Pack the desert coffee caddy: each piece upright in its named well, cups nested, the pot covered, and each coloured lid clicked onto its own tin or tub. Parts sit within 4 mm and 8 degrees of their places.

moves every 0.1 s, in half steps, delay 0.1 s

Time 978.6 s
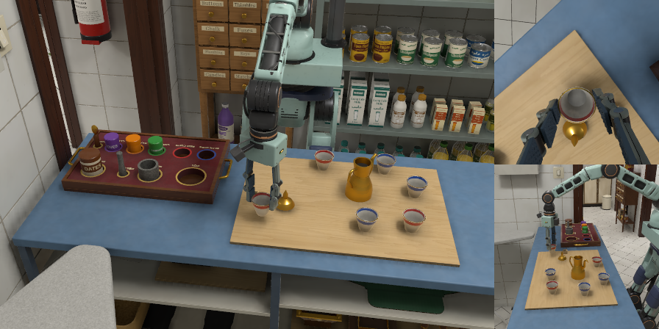C535 R508704507499600500415500553053e526597585

R436472579502506499500
R434480580502506499500
R433482580
R433486580502504499500
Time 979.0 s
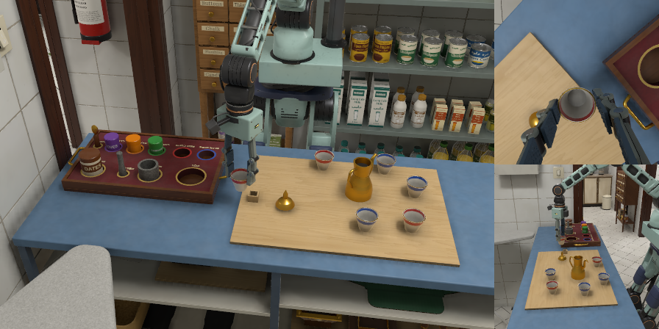C535 R494697523500600499418500557053e521583596

R433490580502506499500
R434492580501506502500
R433494582501506502500
R434498580502506499500
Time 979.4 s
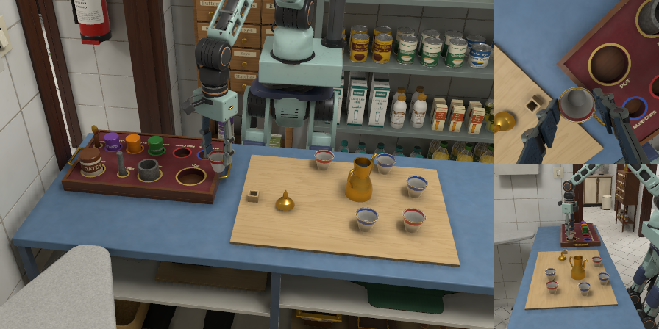C535 R481695539500600500419500559053e515576606

R433502582502506499500
R433506580502506499500
R434512580500506500500
R435522575500506500500
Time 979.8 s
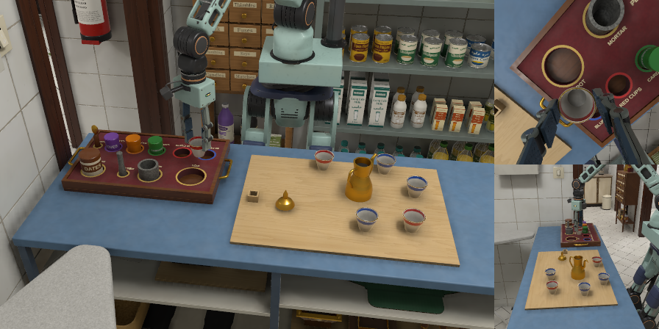C535 R464695558500600500422500563053e509572613

R443528567
R462532545502502501500
R481530524
R496518507501502502500
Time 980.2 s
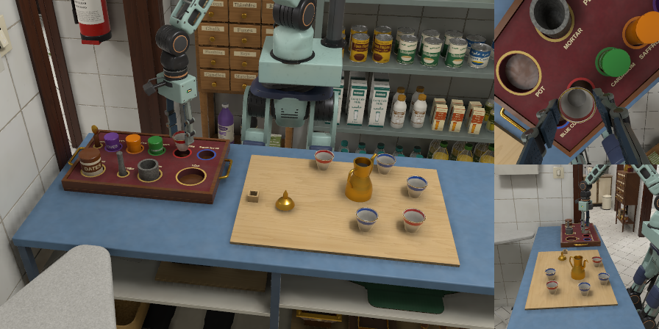C535 R452700572500600500424500565053e502573617

hold
R500498500
hold
R499504498
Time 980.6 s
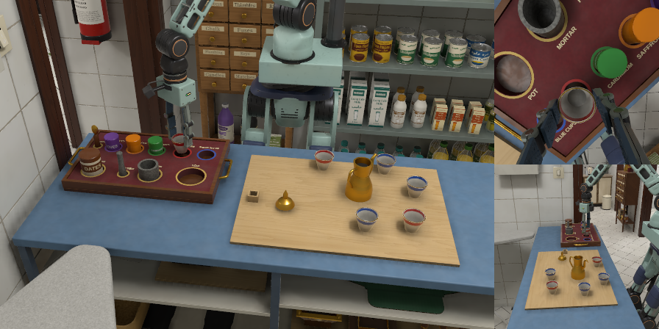C535 R452703573499600500425499566053e502574616

R499518498
R501528498
R499532498
R500528500
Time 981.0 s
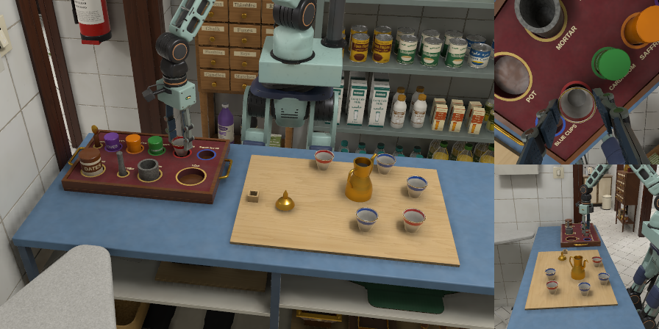C535 R452706573499600500425499566053e501575615

R500514500
hold
hold
R500502500499500498512
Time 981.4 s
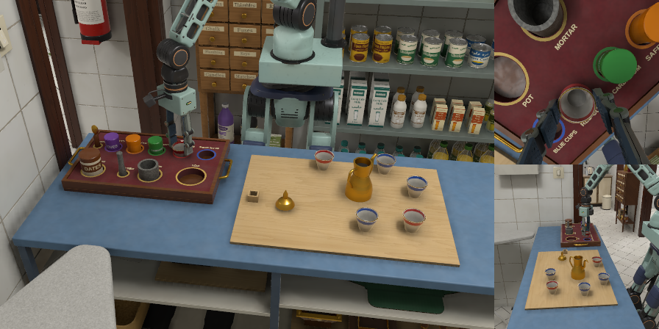C535 R452709573499600500425499566053e499577613

hold
hold
R501500502
R502494501
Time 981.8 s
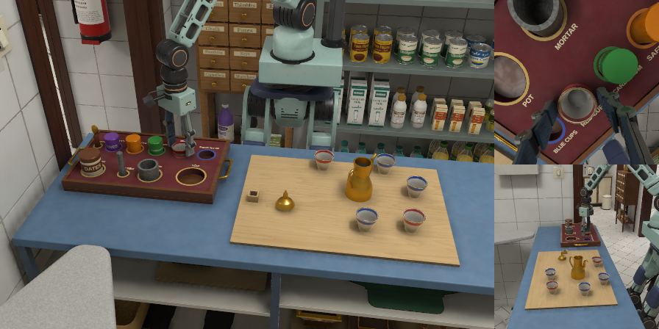C535 R452710573500600500425500566065e499577614

R504474499
R518456497500498500507
R548452493500492500500
R580458491500488500500
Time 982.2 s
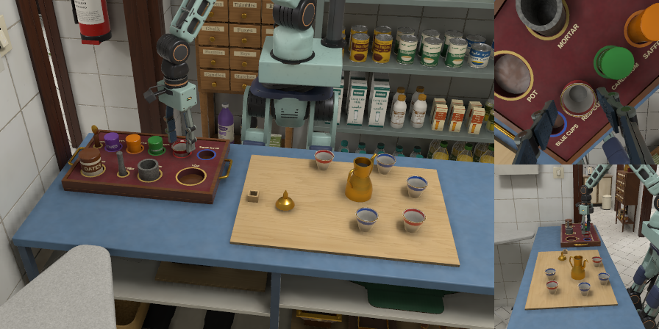C535 R453705572500600500425500566067e502574616

R598464486500486500500
R602474487502484499500
R602482487502484499500
R604488487500484500500
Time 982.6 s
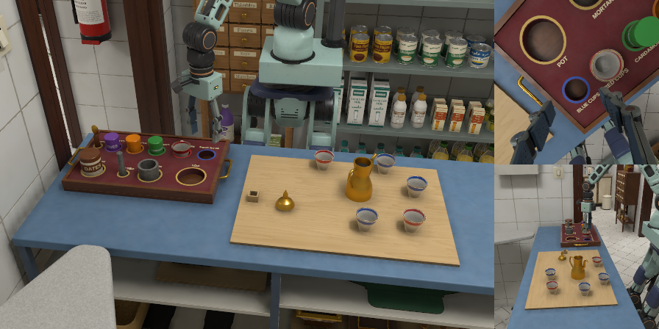C535 R470697571499600500419500559072e513566620

R604490487500484500500
R606492486501486498500
R606494486501486498500
R604496487499484498500
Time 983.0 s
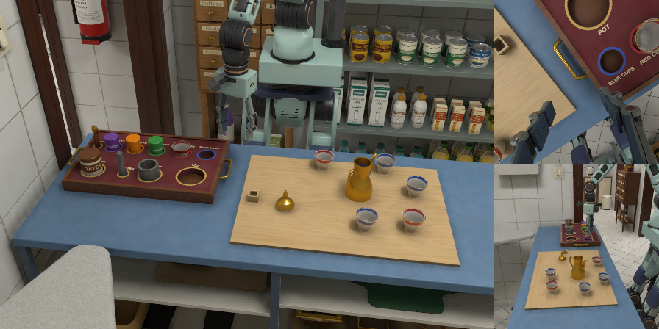C535 R495694568499600500412499548072e524562624

R605498488500484500500
R607502488500484500500
R608506485499484498500
R606508486499484498500
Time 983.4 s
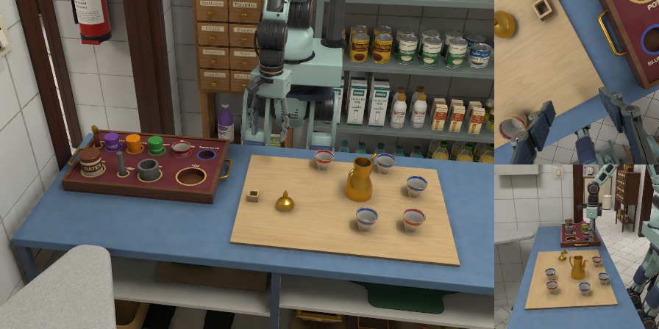C535 R515694566499600500408499538072e532560625

R602510487501486498500
R604516487499484498500
R598524486500484500500
R584530488500488500500
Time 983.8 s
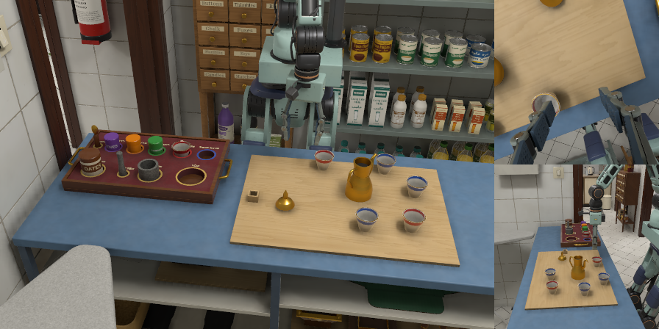C535 R541696563499600500403499526072e539561622

R558534493499492498500
R530530496
R512518499
hold
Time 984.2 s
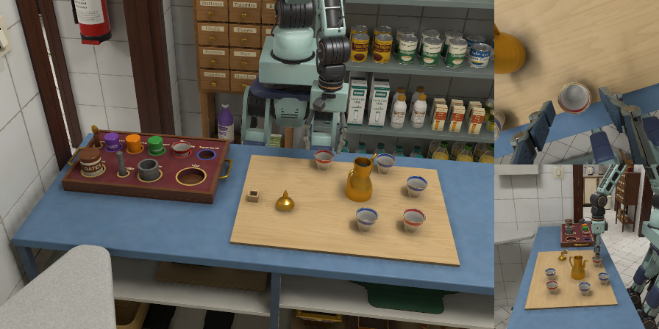C535 R555703561499600500402499520072e544565616

hold
hold
hold
R499514498
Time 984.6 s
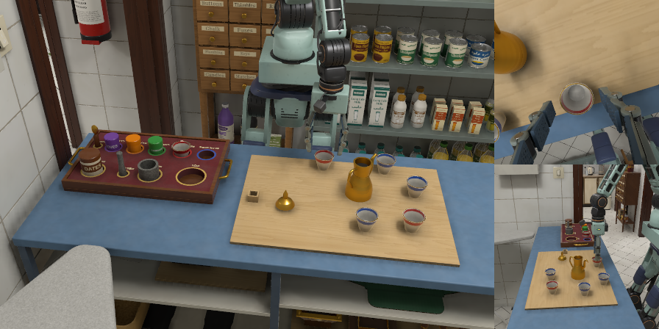C535 R555704561500600500402500520072e544565616

R499526498
R500530500
R500524500
R500516500
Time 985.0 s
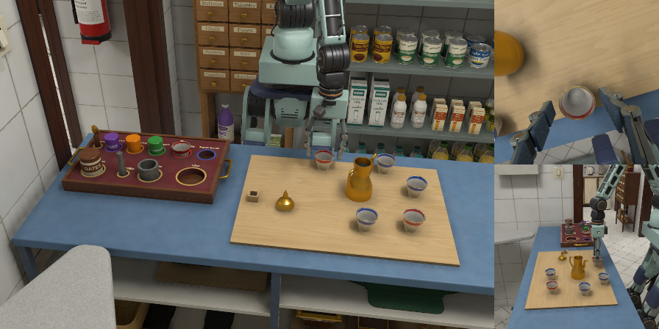C535 R555708561500600500402500520072e545567612

hold
hold
R499498502500500500471
hold
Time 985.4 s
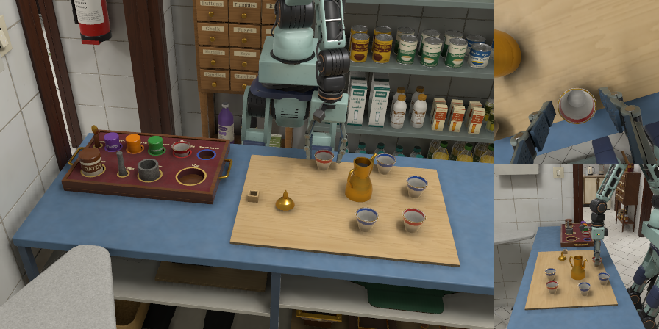C535 R555710561500600500402500520072e545568611

R500500500
hold
hold
hold
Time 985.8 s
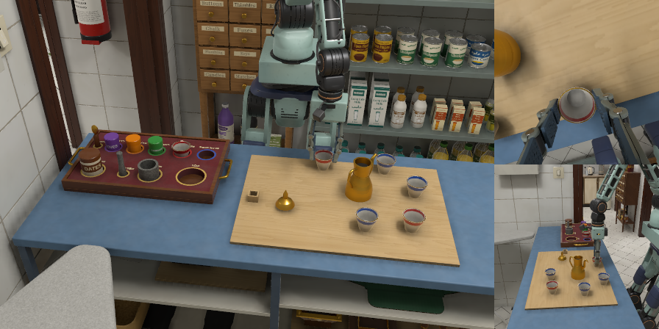C535 R555710561500600500402500520052e545568611

R498498501
R490482501
R478464502500502500500
R450452507500508500500
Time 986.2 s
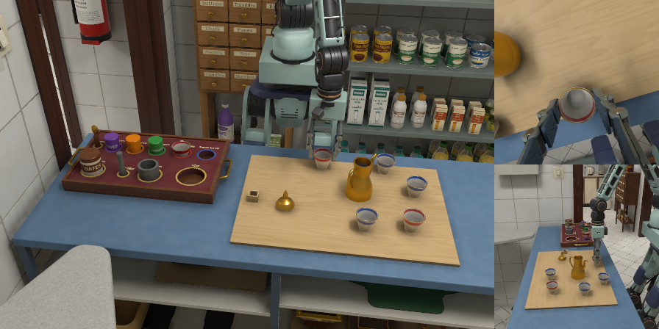C535 R553707561500600500402500520051e544567612

R422454511500512500500
R406460513500514500500
R402466512502516499500
R402472514502516501500
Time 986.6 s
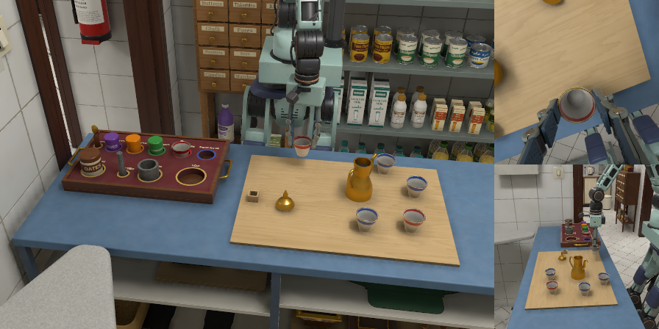C535 R536698563500600499404500529051e538562621

R400476512501514502500
R398480513501514502500
R396482513500516500500
R395484512500516500500
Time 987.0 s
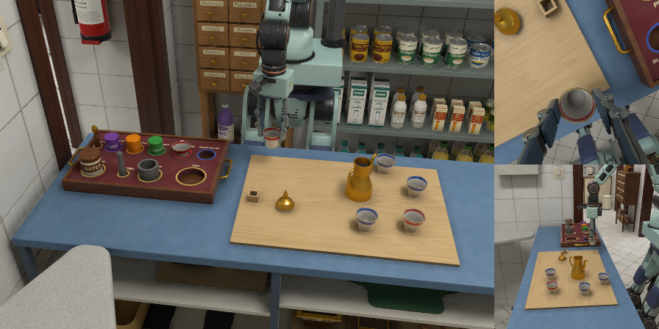C535 R515693566500600500408500539051e531560625

R396486513501516502500
R398488513501514502500
R396490513501514502500
R396494513500516500500
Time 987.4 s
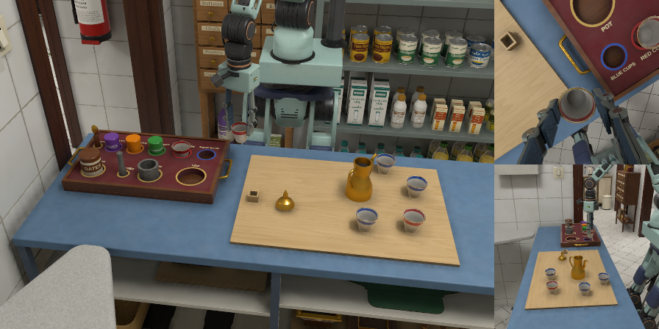C535 R492690568500600500413500549051e524561626

R396496513501516502500
R393500512499516502500
R396504513499514502500
R402512512500514500500
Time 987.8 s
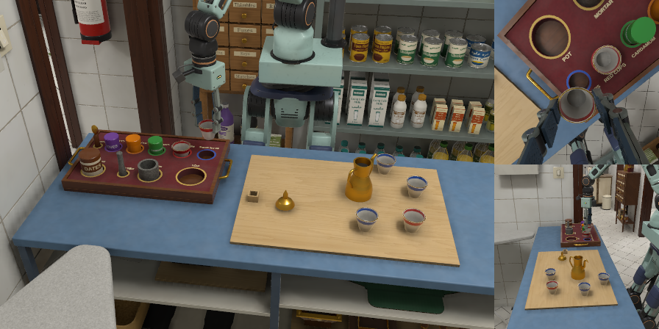C535 R472690570500600500419500558051e515564623

R409520510500514500500
R434528507501510502500
R462530506
R486518502
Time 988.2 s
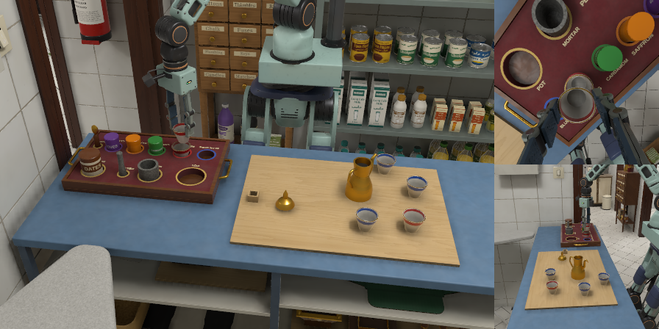C535 R453695573501600501425500566051e505570619

hold
hold
hold
hold
R500514500
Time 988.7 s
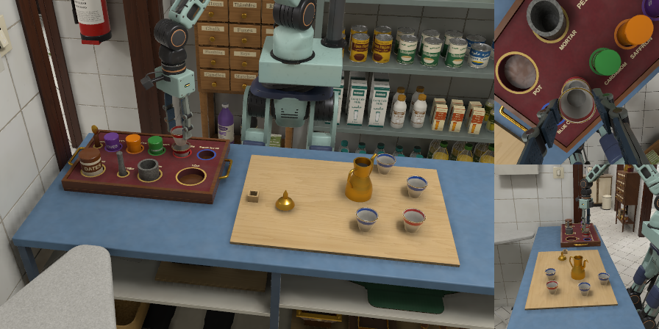C535 R452696573500600500425499566051e504571618

R500528500
R500536500
R500534500
R500532500
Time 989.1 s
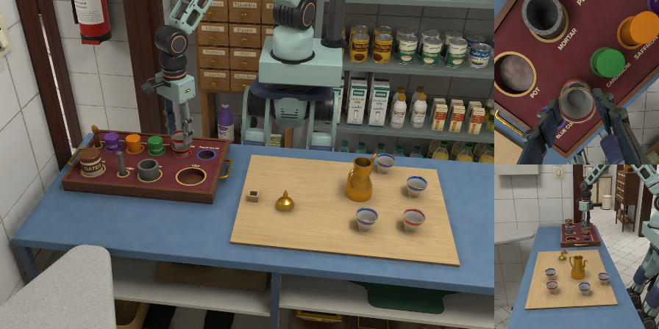C535 R452701573500600501425500566051e502573616

R500526500
R500514500
hold
hold
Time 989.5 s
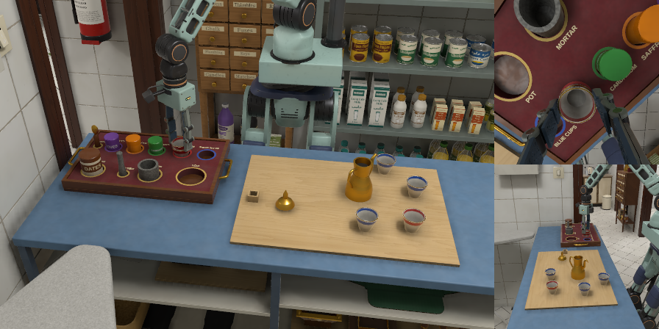C535 R452706573500600500425500566051e501575614

R500500500500500500500
hold
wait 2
R500500500500500500513
hold
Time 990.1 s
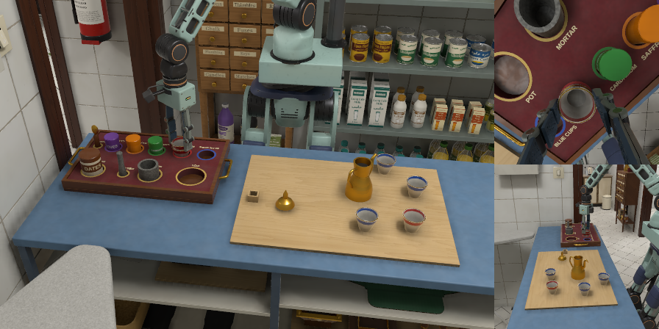C535 R452706573500600500425500566051e501575615

hold
hold
R502494499
R505476497
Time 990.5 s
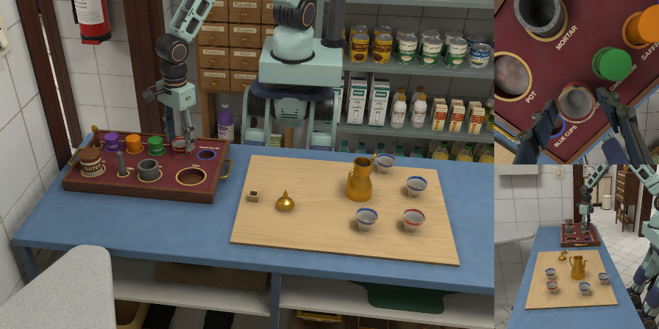C535 R452706573500600500425500566065e501575615

R522462490500498500500
R551456474499494502500
R576462461499492502507
R590468451498490501500
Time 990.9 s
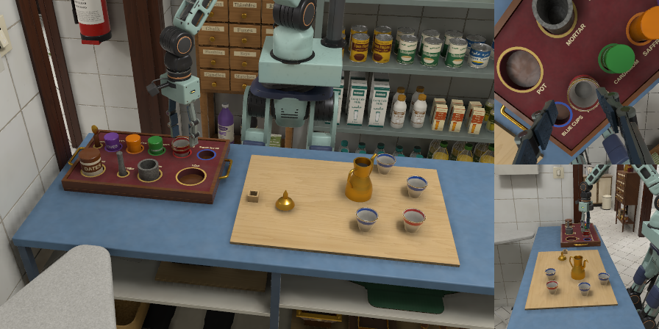C535 R457699570499600499423500564065e506571617

R596476449500486500500
R598480449498486501500
R600484448498486501500
R598484447498486501500
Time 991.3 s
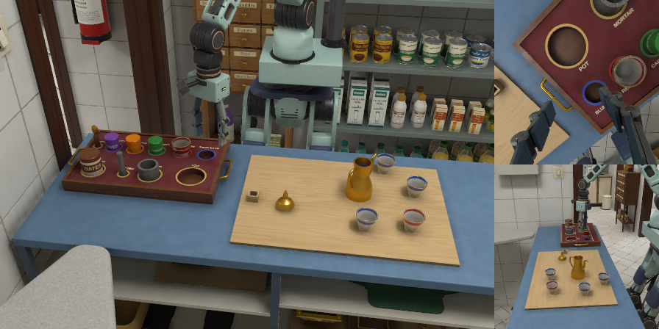C535 R475694561498600499419499558072e517567617

R596488447498486501500
R599488446498486501500
R599490446498486501500
R596492447496488501500
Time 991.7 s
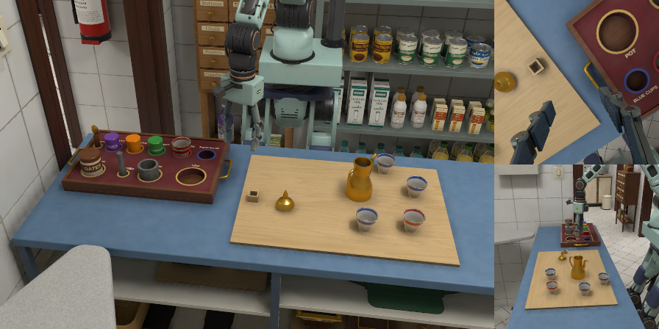C535 R499690549497600497412499548072e526566616

R599494446496488501500
R600494448498486501500
R598496449498486501500
R596496447496486499500
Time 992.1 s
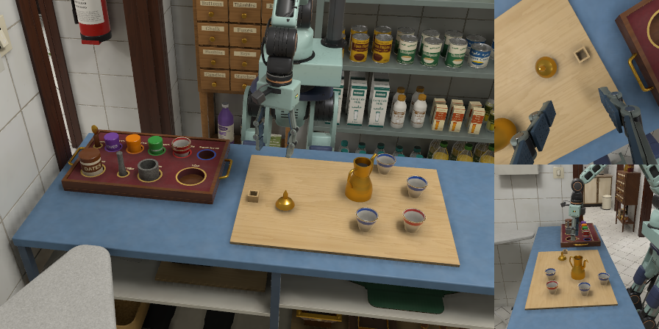C535 R521689537497600495408499539072e534567612

R598498449496486499500
R602500448496486501500
R599502446498486501500
R598502447498486499500
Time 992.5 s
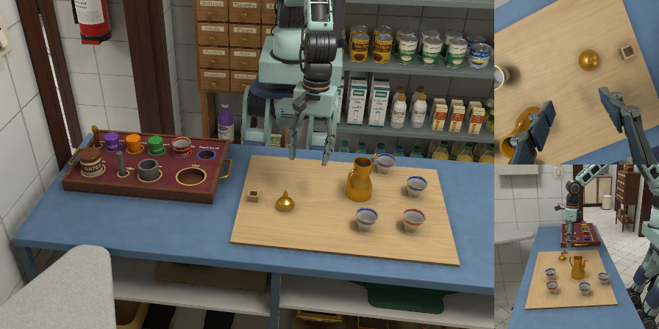C535 R539688528497600492405499531072e542571607

R598504447496486499500
R598504449496488501500
R598508449496488501500
R598512447496486499500
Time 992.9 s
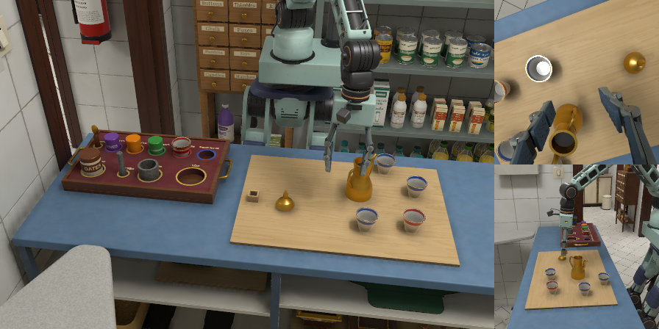C535 R564689515497599490402499520072e551579599

R598514447496486499500
R596518449496486499500
R596526449496486499500
R588538451496486499500
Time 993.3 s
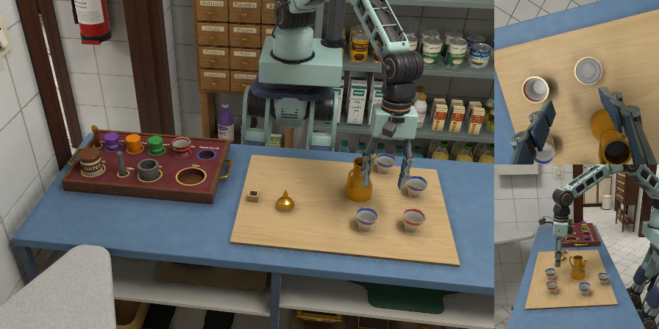C535 R585692504498599488400499510072e561592591

R574544459496488499500
R549546474
R524536487
R507518494
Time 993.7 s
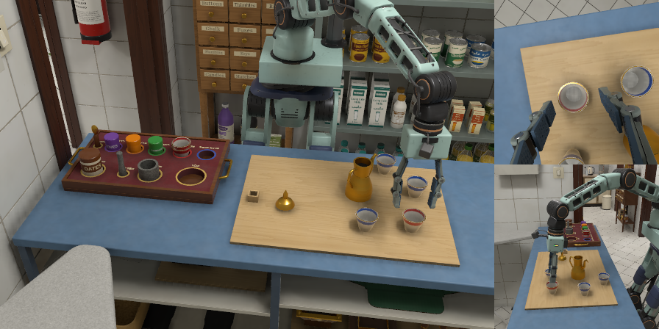C535 R601701496499599486400499502072e569609584

hold
hold
R498514501
R498528501
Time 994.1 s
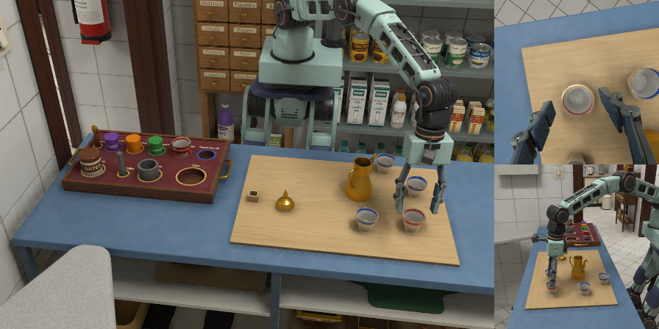C535 R602703495499599486400500502072e570611584

R498534501
R500528500
R500518500
hold
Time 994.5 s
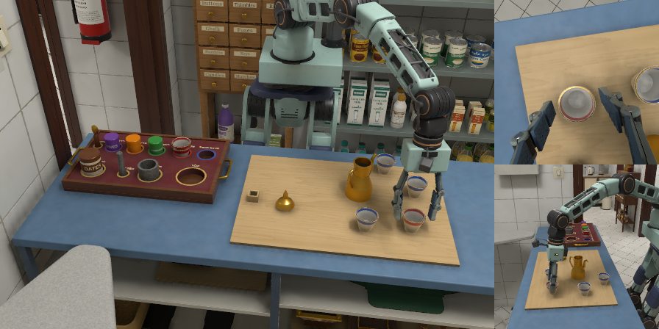C535 R602710496499599486400500502072e570613583

hold
R500498500500500500471
hold
R500500500
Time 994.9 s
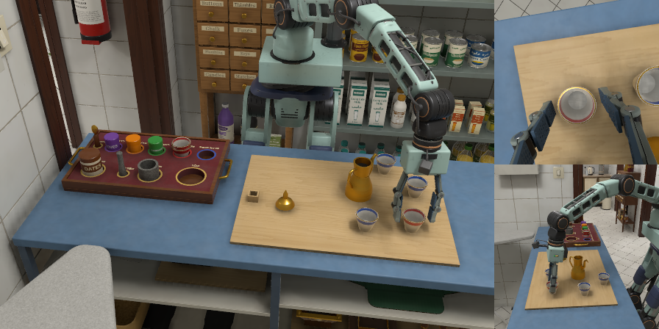C535 R602710495499599486400500502070e570613583

hold
hold
hold
R498496501
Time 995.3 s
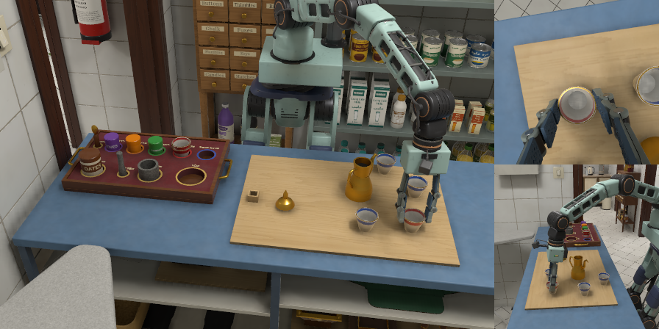C535 R602710495499599486400500502053e570613583

R498476501
R495452503
R478430512500504500500
R457418524500508500500
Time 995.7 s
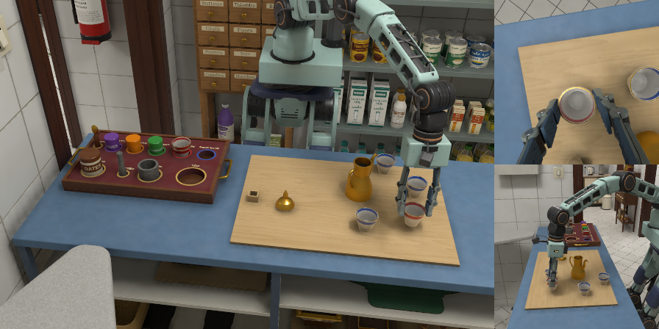C535 R601704496499599485400500502053e570610584

R435424534502510499500
R422436542502512499500
R413452546502514501500
R410460549502514501500
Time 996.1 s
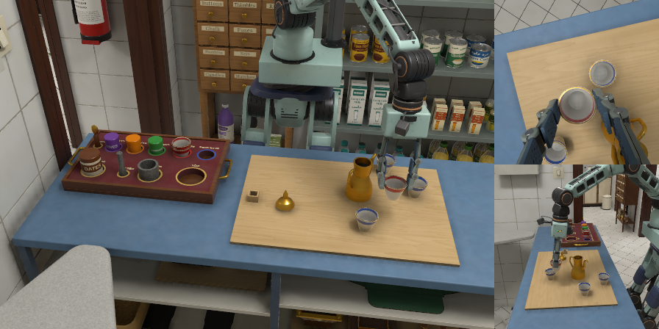C535 R586688503499599485401500510053e562592591

R408468550502512501500
R406472550500512500500
R406476550500512500500
R404478553502514501500
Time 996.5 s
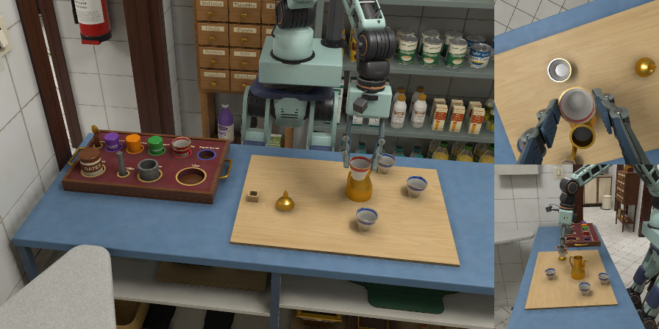C535 R569682513497599485402500519053e553577602

R404482551502514501500
R406486550502512499500
R404488551502512499500
R406490550501512502500
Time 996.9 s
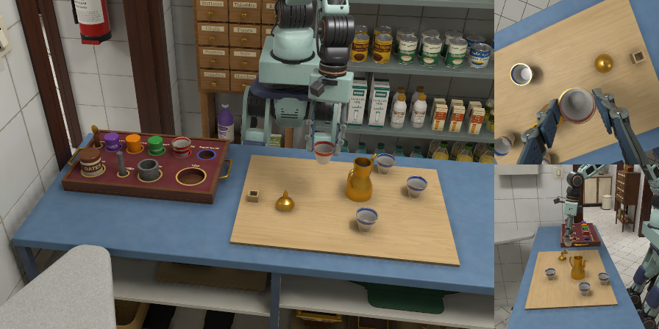C535 R545678525496599486404501529053e544568611

R406492550501514502500
R406494550502514499500
R404496551502512499500
R404498551501512502500
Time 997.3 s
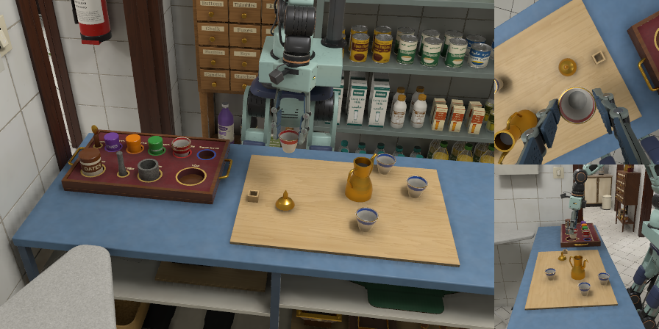C535 R524676536495599487408501538053e538562620

R404500553501512502500
R404500553500514500500
R404502551502514499500
R404506551502512501500
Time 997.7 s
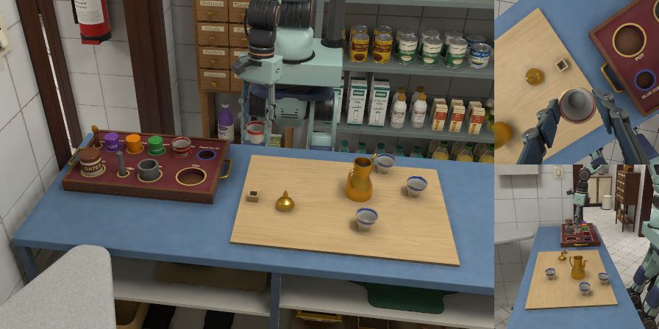C535 R503676547494599487412501547053e532559626

R404510551501512502500
R406510550500512500500
R402512553500514500500
R406516550501514502500
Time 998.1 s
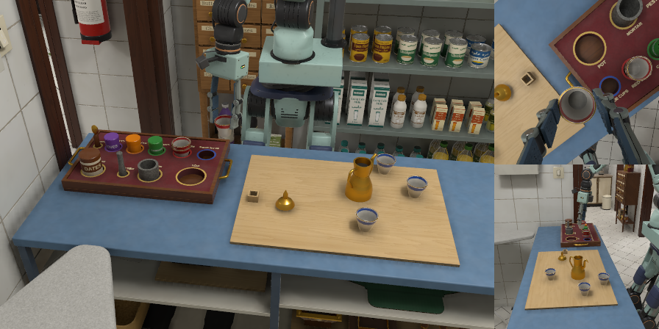C535 R482678558493599488416501555053e526559628

R408522550501512502500
R407528548501512502500
R412538544500512500500
R422546542500512500500
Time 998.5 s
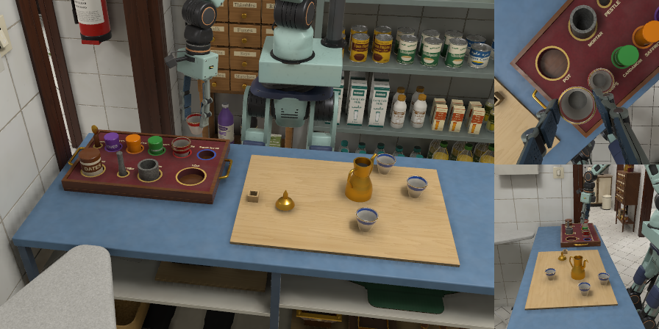C535 R462684568491599489422500563053e518561628

R448546529
R473540516
R491522505
hold
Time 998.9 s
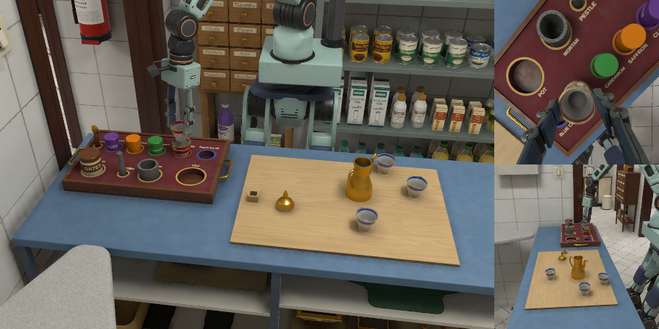C535 R452692573491599489425500566053e510565624

hold
hold
R500500500
R500508500
R499520498
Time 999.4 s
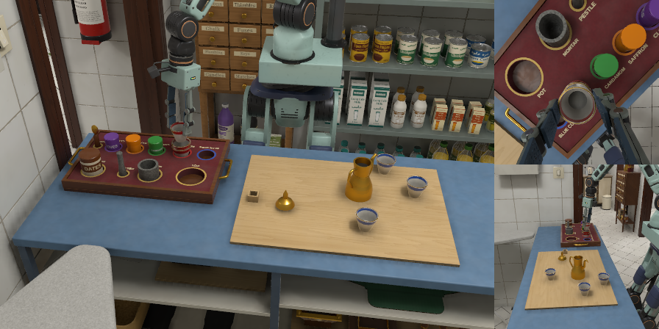C535 R452693573491599489425500566053e510566623

R499530498
R499534498
R500532500
R500530500
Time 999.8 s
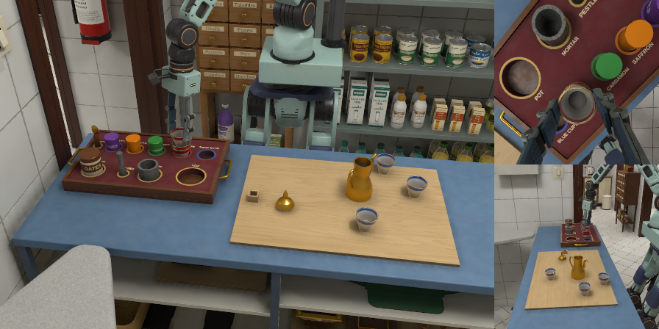C535 R452699573491599490425500566053e507568621

R500520500
R500508500
hold
hold
